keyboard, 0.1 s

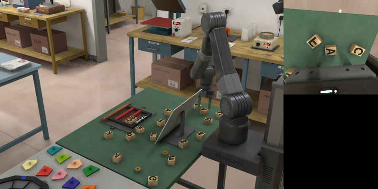R 365 970 1835, 0 100 0, 89 0 -46, 54. Base. Camera 1024, -1 43 90, 100 2 0

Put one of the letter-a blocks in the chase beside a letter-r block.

> f4
